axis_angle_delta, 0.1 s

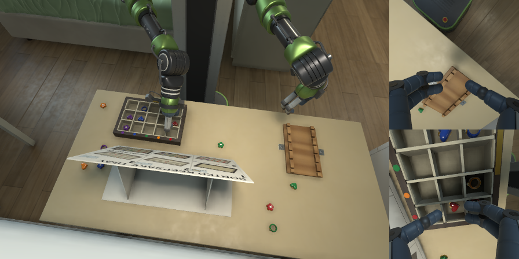R 392 -51 39, -3 0 -100, -100 6 3, 36, tips 0 -29 130, 12 25 131, -12 25 131. L 322 379 109, 0 0 -100, -54 84 0, 36, tips 0 27 130, 12 -26 131, -12 -26 131. Base. Camera 797 56 730, -48 -3 -88, -11 99 3

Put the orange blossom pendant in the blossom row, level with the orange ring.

right position: -0.8 -4.5 0.9; rotation: 0.00 -0.01 -1.00 14.3; gripper: 3.5; thumb: 0.0 0.2 0.0; index: 0.0 0.0 0.0; middle: 0.0 0.0 0.0
left position: 0.0 0.0 0.0; thumb: 0.0 0.0 0.0; index: 0.0 0.0 0.0; middle: 0.0 0.0 0.0
base: 0.0 0.0 0.0
